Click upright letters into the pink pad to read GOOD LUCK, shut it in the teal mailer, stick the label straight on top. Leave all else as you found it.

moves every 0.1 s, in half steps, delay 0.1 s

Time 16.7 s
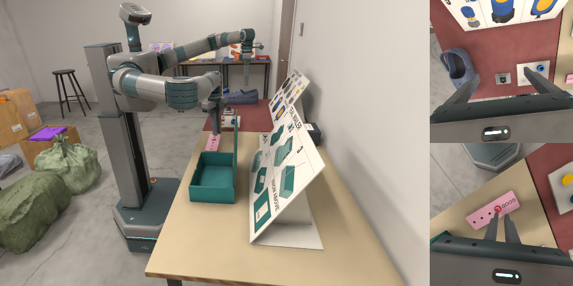C528 R505624517507600495564499577028e475549441 L547588620500600500490500401128e498532688

R663492510482420468506
R665500511487420464500
R664502512490420463500
R663506514494418461500
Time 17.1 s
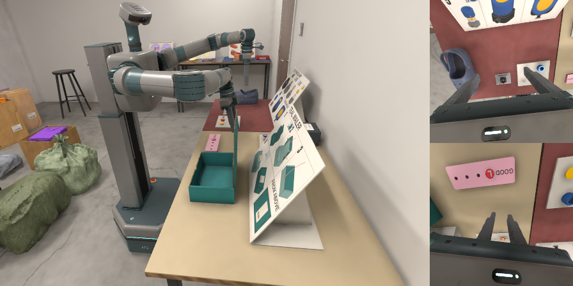C528 R530623519526596493527499596034e479548446 L547588620500600500490500401128e498532688

R659508516496420460500
R645512517502426463500
R624516516504436467500e498532496
R585520511503454476500e499530497
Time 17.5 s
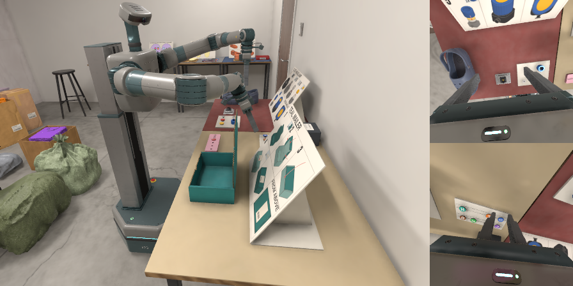C528 R552624522542591505489500599034e479552446 L547588620500600500490500401128e498532688

R548522506502472485500
R521518504
R508516503
hold
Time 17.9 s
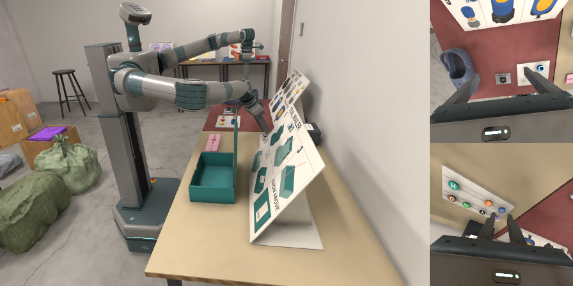C528 R563628523548586515469500595034e479556446 L547588620500600500490500401128e498532688

R501506503501500498500
hold
hold
hold
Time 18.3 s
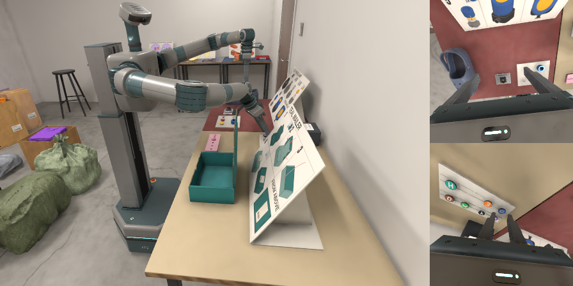C528 R563629523549586516469500595034e479556446 L547588620500600500490500401128e498532688

hold
R498506499500500500496
R498514499500500500495
R498520499
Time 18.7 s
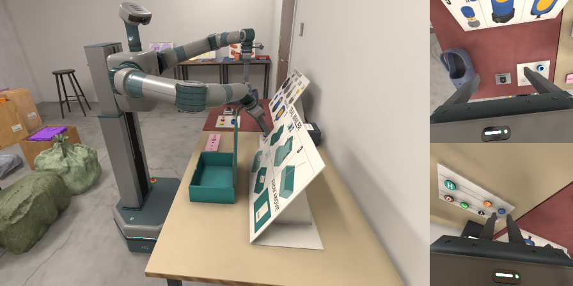C528 R563630523549586516469500595029e479557446 L547588620500600500490500401128e498532688

R498520499
hold
hold
hold
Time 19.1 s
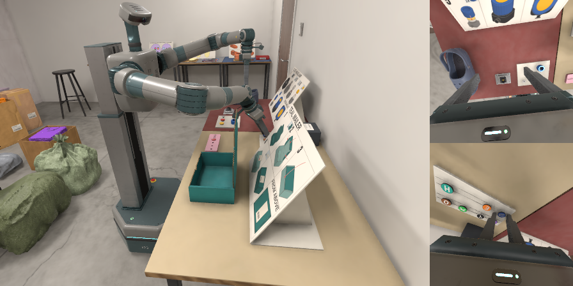C528 R563633523549586516469500595029e479559446 L547588620500600500490500401128e498532688

hold
R497498501500500500496
hold
R497498501500500500497
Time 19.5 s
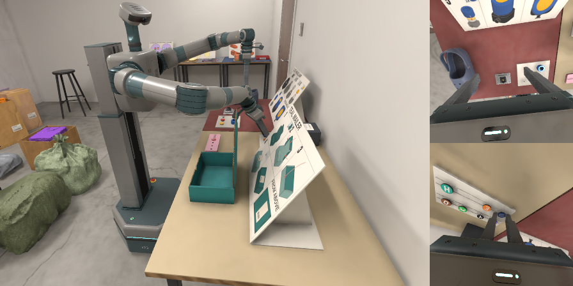C528 R563633523549586516469500595025e479559446 L547588620500600500490500401128e498532688

hold
R498498499500500500496
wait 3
R494478499500502500500
R486458496500510500500
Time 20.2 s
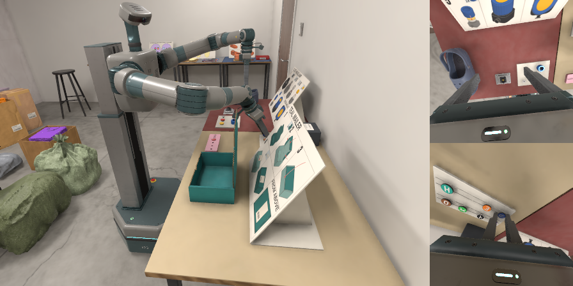C528 R563633523549586516469500595022e479558446 L547588620500600500490500401128e498532688

R461446487500532500500
R430450480500558500500
R404462473500580500500
R388472468500590500500
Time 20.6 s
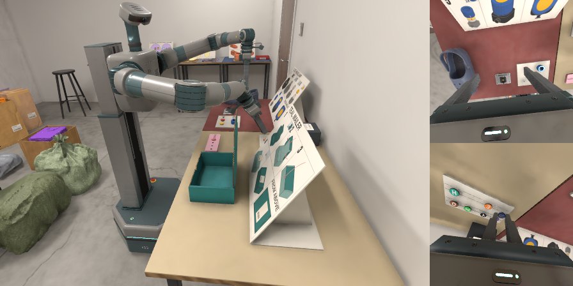C528 R557626521551586507487500599022e478555445 L547588620500600500490500401128e498532688

R381480468498596499500
R376486468498598499500
R374490469498598499500e535502545 Le502502497
R371492469499598502500e537488551 Le502502497
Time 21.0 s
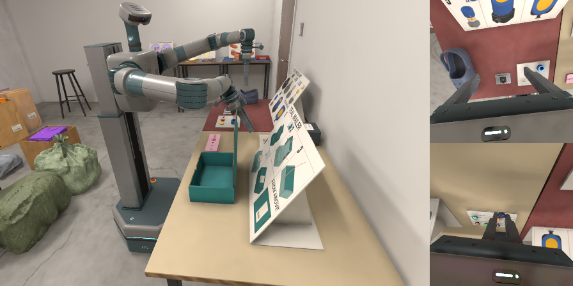C528 R539623517548586482536499593022e482555449 L547588620500600500490500401128e498532688

R370492471499598502500e538458556
R367494472499598502500e533430556
R366494473497598501500e531416557
R366496473497596501500e523410554
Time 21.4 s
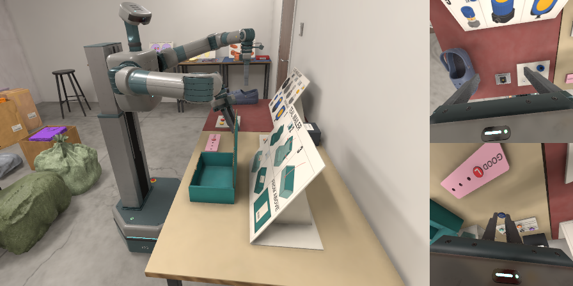C528 R522622513535586463574499568022e486550455 L547588620500600500490500401128e498532688

R374494476498590503500e514408549
R386494479499582502500e506416539
R410492486501564503500e500440526
R435490495501546503500
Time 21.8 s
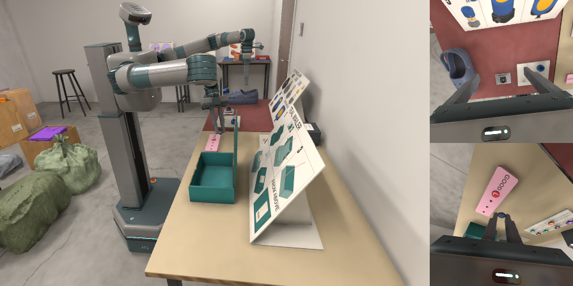C528 R501622509512586450598499521022e488533464 L547588620500600500490500401128e498532688

R462494497501528503500
R479500496
R492504495
hold
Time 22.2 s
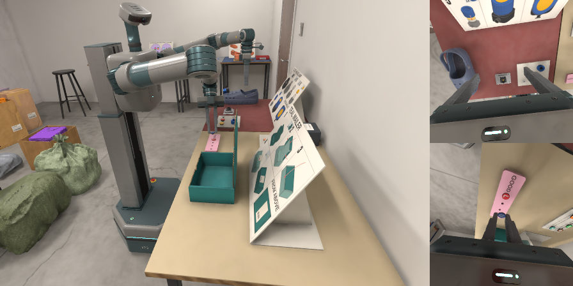C528 R495621508503586449600500505022e488532464 L547588620500600500490500401128e498532688

hold
hold
hold
R498516499500502504500
R499534497501504510500
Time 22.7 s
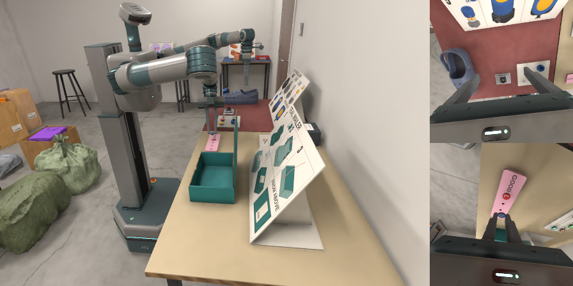C528 R495622508502586449600500505022e488532464 L547588620500600500490500401128e498532688

R498552496500506514500
R499556497502506513500
R498546496
R498534499
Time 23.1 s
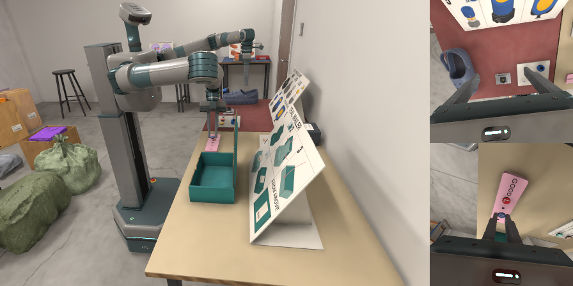C528 R495629507495586449600507502022e490539464 L547588620500600500490500401128e498532688

R498520499
R497514501
hold
hold
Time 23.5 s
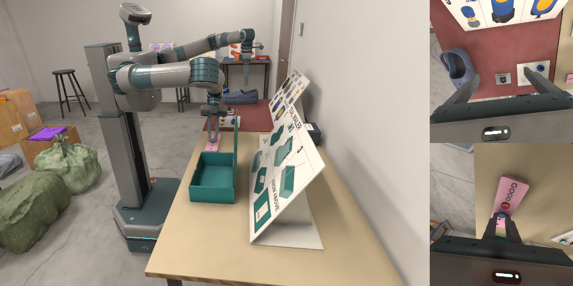C528 R495633507494586449600508501022e490541464 L547588620500600500490500401128e498532688

hold
R498498499
hold
hold
hold
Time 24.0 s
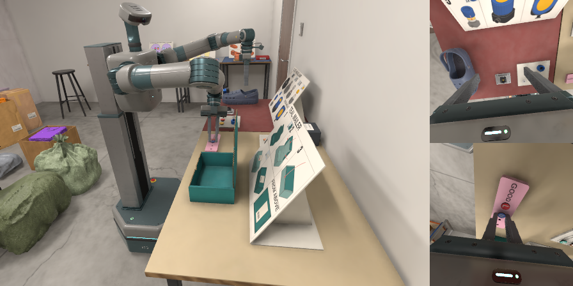C528 R495633507494586449600508501022e490541464 L547588620500600500490500401128e498532688

R498500499500500500510
R498500499500500500507
R498500499
hold
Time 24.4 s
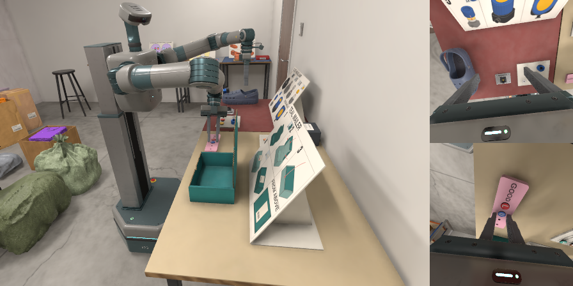C528 R495633507494586449600508502029e490541464 L547588620500600500490500401128e498532688

R498498499503500499500
R497492501512500500500
R497488501527500498500
R497486501550498496500
R497492501568496493500
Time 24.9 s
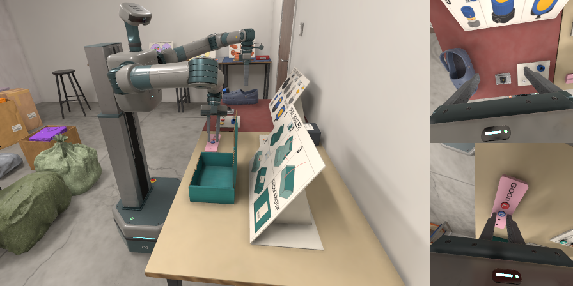C528 R495632507494588453600508502029e488541461 L547588620500600500490500401128e498532688

R499500506577496489500
R500504512572496490500
R500502512549498493500
R502500508
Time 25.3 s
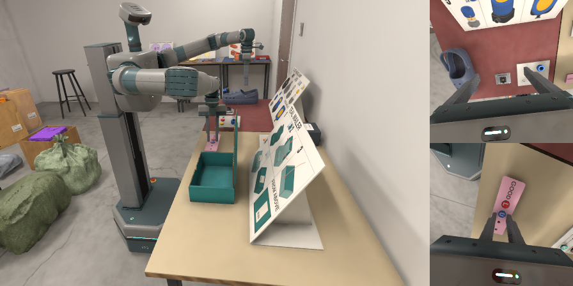C528 R494632508499600493600502506029e467546434 L547588619500600500490500401128e498532688

hold
hold
hold
hold
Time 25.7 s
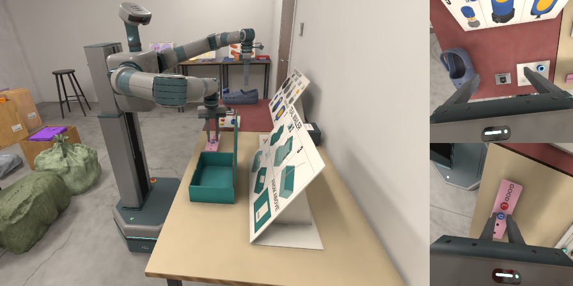C528 R495632509500600500600500506029e465547432 L547588620500600500490500401128e498532688

hold
hold
R497500501
hold
R496500500
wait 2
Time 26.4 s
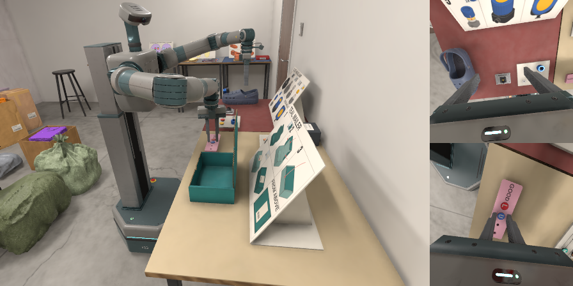C528 R495632509500600500600500506029e465547432 L547588620500600500490500401128e498532688

R498498499
hold
R500498500500500500471
hold
hold
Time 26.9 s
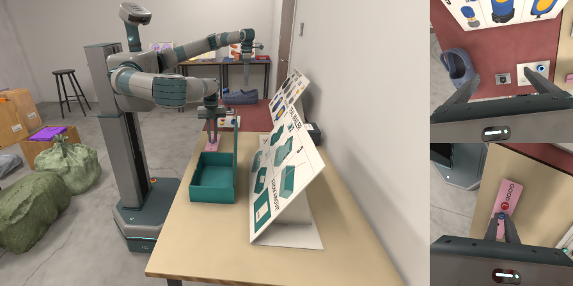C528 R495632509500600500600500506002e464547432 L547588620500600500490500401128e498532688

R497498501
hold
R497506501e501498498
R497514501
R497522501
R499524502
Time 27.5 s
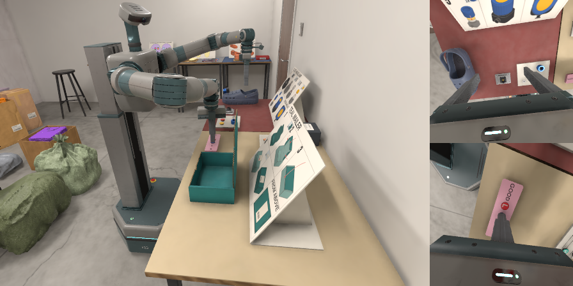C528 R495634509500600500600500506000e465547432 L547588620500600500490500401128e498532688

R497522501
hold
hold
hold
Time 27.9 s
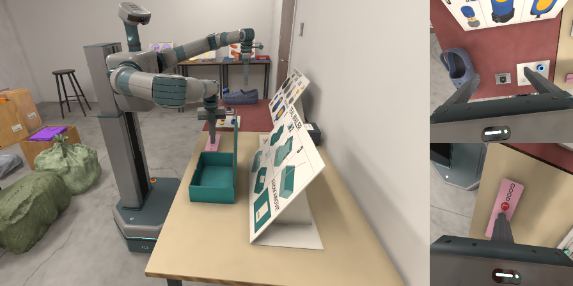C528 R495634509500600500600500506000e465547432 L547588620500600500490500401128e498532688

hold
hold
R496496500
R499474502502502501510
R537462509507516500508
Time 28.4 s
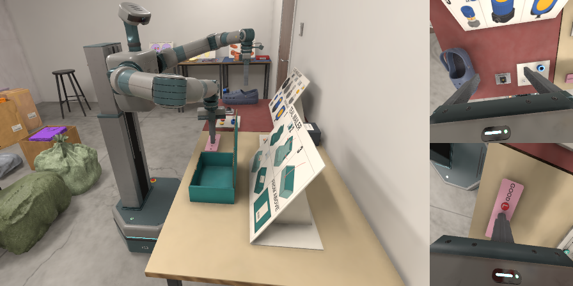C528 R495634509500600500600500506000e465547432 L547588620500600500490500401128e498532688

R584458519514532500517e513482513
R631470525520546498500
R661482525523554498511
R675486522523558493500
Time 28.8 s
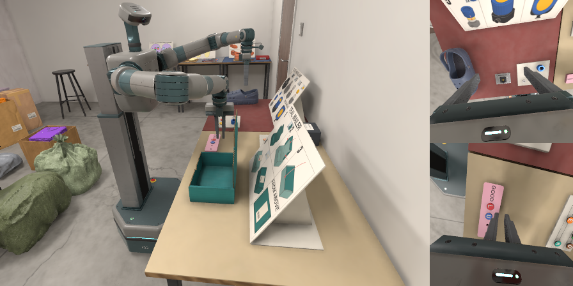C528 R507629512500600507599500490028e466545433 L547588620500600500490500401128e498532688

R680482520524560491506
R681478523523560489500e547514546
R681478523523560486500e552512553
R682482528521560485500e559514565
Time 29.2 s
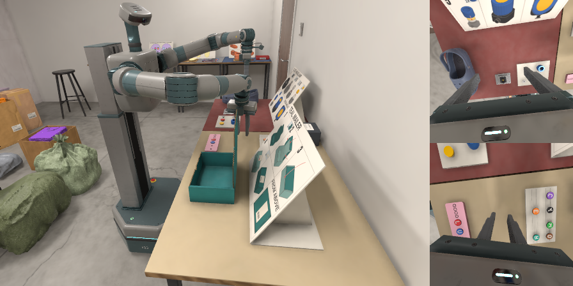C528 R539626516509598519590501456035e475548441 L547588620500600500490500401128e498532688

R681492530519558484500e558522569
R670502530518554483500e557530571
R647510528515548483500e551528569
R604516522511536486500
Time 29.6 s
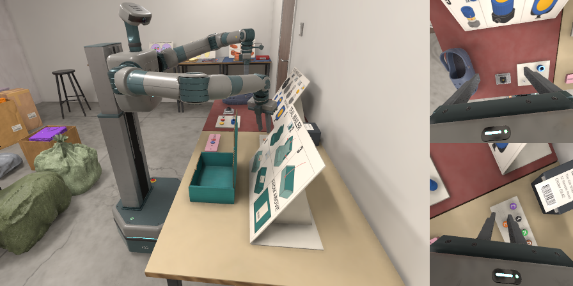C528 R566626520522594524573501431035e484551452 L547588620500600500490500401128e498532688

R560522514506522490500
R529518506
R511514502500506496500
R503510502
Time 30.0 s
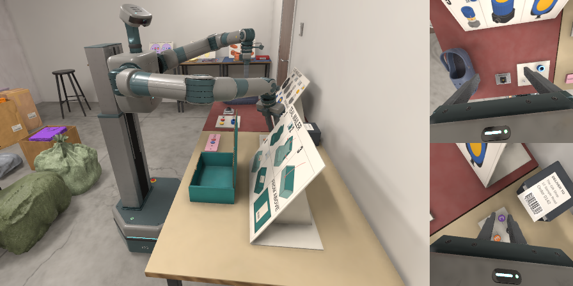C528 R574629522528593525566500425035e486554456 L547588620500600500490500401128e498533688

hold
R499502502
hold
hold
R500508500500500500496
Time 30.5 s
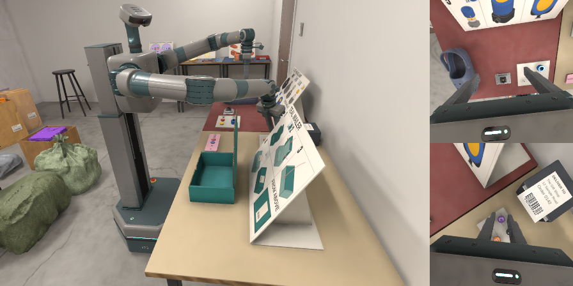C528 R574630522528593524565500424035e486554456 L547588620500600500490500401128e498533688

R501516498500500500495
R501522498
R500520500
hold
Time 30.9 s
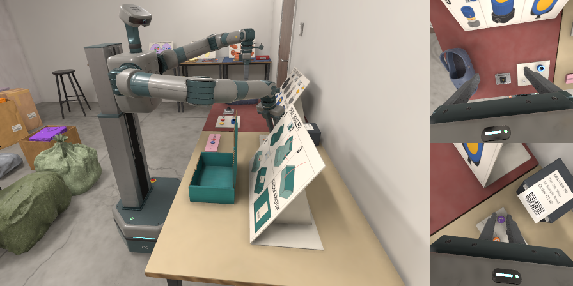C528 R575632522528593524565500424030e487556456 L547588620500600500490500401128e498533688

R497506501
hold
hold
hold
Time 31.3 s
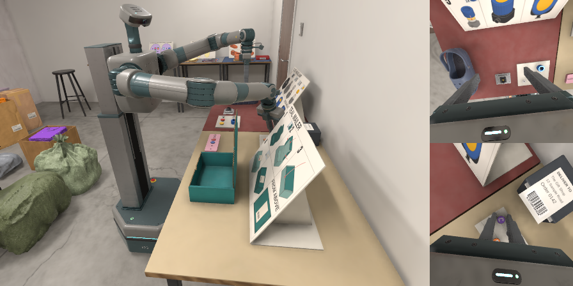C528 R575634522528593524565500424030e487556457 L547588620500600500490500401128e498533688

R498498499500500500496
hold
R498498499500500500497
hold
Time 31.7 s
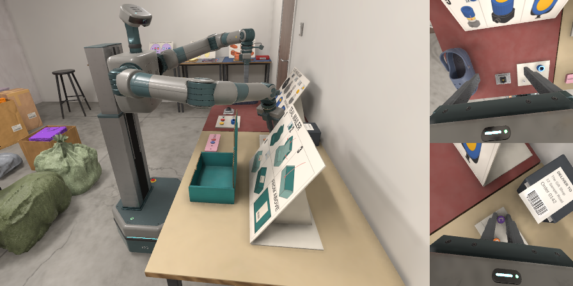C528 R575634522528593524565500424022e487556457 L547588620500600500490500401128e498533688

R497498501500500500496
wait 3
R497476498
R487454494501498498500
R447442483501492498500
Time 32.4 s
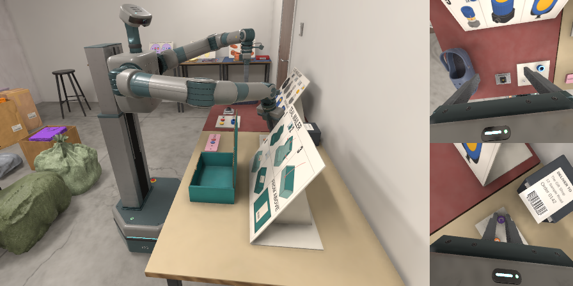C528 R574631522528593524565500424022e487555456 L547588620500600500490500401128e498533688

R398446472500484500500
R356460462500480500500
R335472459501476503500
R325484460501476503500e402490399
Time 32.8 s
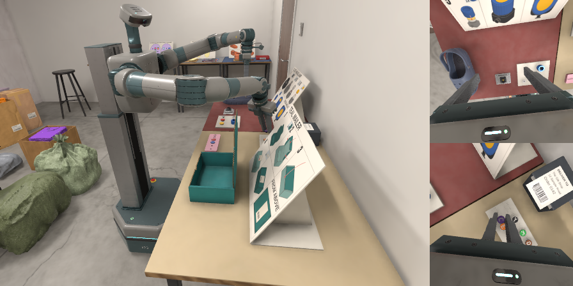C528 R557624517527592526572499430022e476551442 L547588620500600500490500401128e498533688

R322490460501474503500e396490405
R319494461501474503500
R319494461501474503500
R319494461501474503500
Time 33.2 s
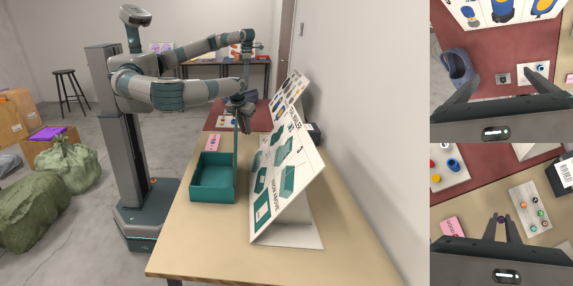C528 R530623511524592530580499440022e458550427 L547588620500600500490500401128e498533688

R322496460501474503500
R335498463501476503500e384508440
R355498469501480503500
R385496476501484503500
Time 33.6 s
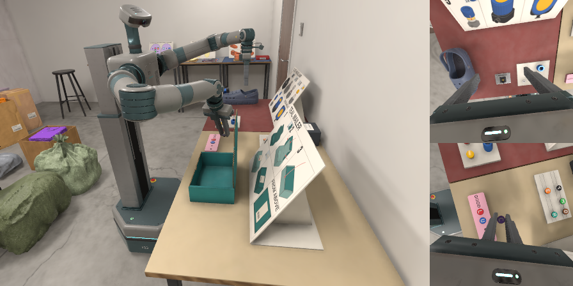C528 R504623505520592533587499451022e439552416 L547588620500600500490500401128e498533688

R419492483
R451496491
R476500497499496502500
R490504501
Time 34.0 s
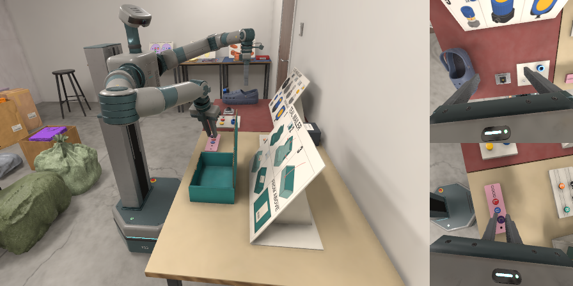C528 R494622502517592534589500455022e431552413 L547588620500600500490500401128e498533688

hold
hold
hold
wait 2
R499498502
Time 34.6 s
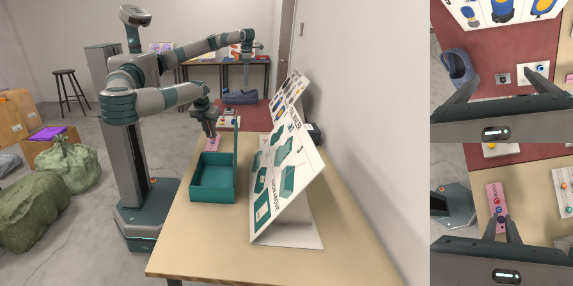C528 R494623502517593534590500455022e431552413 L547588620500600500490500401128e498533688

R501498503
hold
hold
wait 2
R499514502e508496503 Le504494498
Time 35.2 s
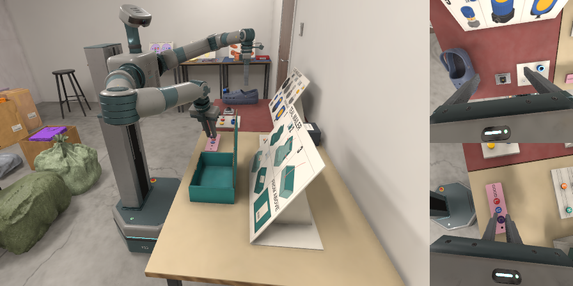C528 R494623503517593534590500455022e431552413 L547588620500600500490500401128e498533688

R498532503
R500548504
R498554503500502500500
R498544503
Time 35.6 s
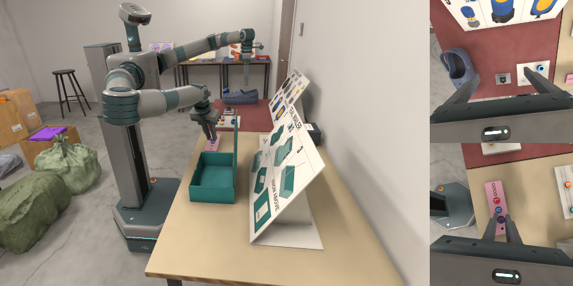C528 R494629503517593534589500455022e433554413 L547588620500600500490500401128e498532688

R499530502
R499518502
R497512501
hold
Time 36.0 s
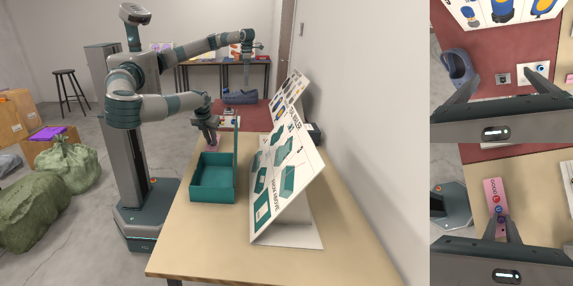C528 R494633503517593533589500455022e433555413 L547588620500600500490500401128e498532688

hold
hold
hold
R499500502500500500510
R499500502500500500507
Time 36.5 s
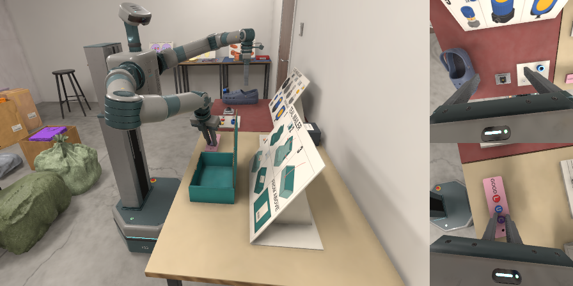C528 R494634503517593533589500455032e433556413 L547588620500600500490500401128e498532688

hold
hold
R499494502497500501500
R499488502491500504500
R499484502479500511500
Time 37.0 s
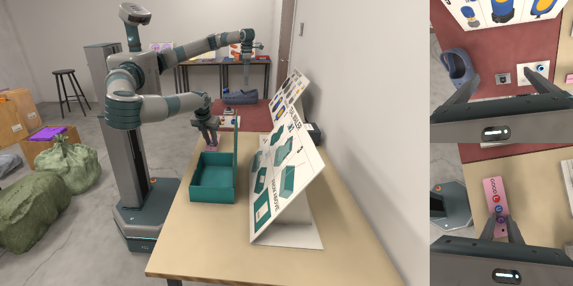C528 R494633503517593533589500455029e434555414 L547588620500600500490500401128e498532688

R497484501465500518500
R497490498455500524500e622456562
R495498492449500525500
R495502490456500522500
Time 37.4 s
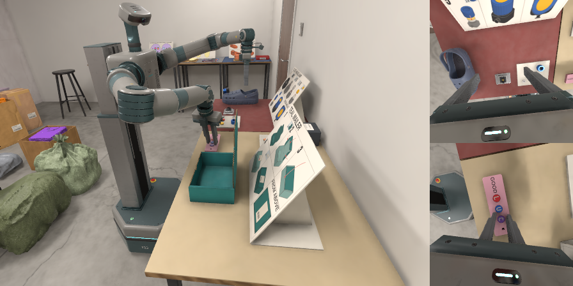C528 R494632503508598516589501455029e449550421 L547588620500600500490500401128e498532688

hold
R494498494484500507500
hold
R498498499
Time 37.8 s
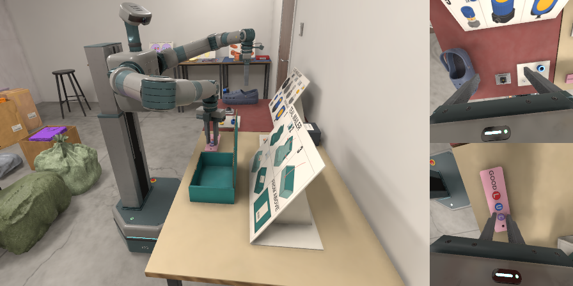C528 R494632502500600500589500455029e458547426 L547588620500600500490500401128e498532688

hold
hold
hold
R497498501500500500471
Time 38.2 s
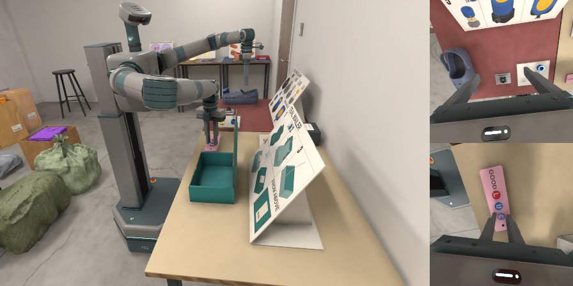C528 R494632502500600500589500455029e458547427 L547588620500600500490500401128e498532688

hold
hold
hold
R497500501
R497508501
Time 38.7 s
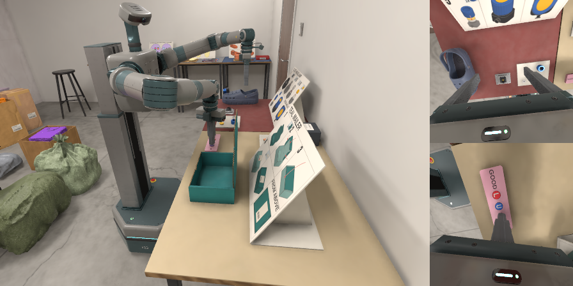C528 R494632502500600500589500455000e458547427 L547588620500600500490500401128e498532688

R497516501
R497524501
R500524500
R500522500
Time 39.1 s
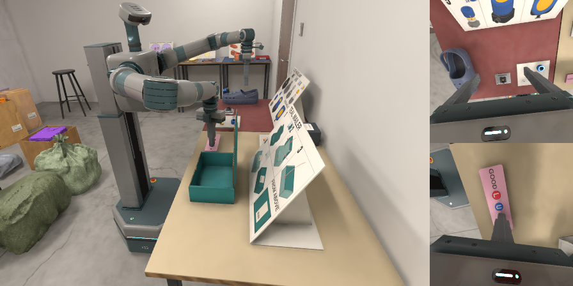C528 R494634502500600500589500455000e458548427 L547588620500600500490500401128e498532688

hold
hold
hold
hold
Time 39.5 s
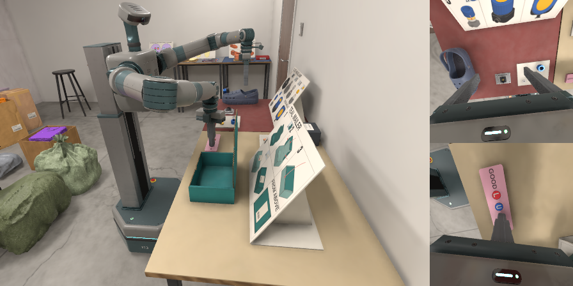C528 R494634502500600499589500455000e458549427 L547588620500600500490500401128e498532688

hold
R494498501
R497474501500504500510
R529444499501520498508
R570420497501542498507e517458518
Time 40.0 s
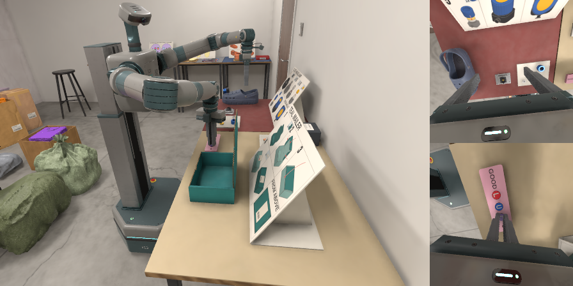C528 R495632502500600500588500453006e458548427 L547589620500600500490500401128e498533688

R617428493501562498500e537460532
R651454492500574500510e560470551
R669480490500578500500
R676496489500580500506
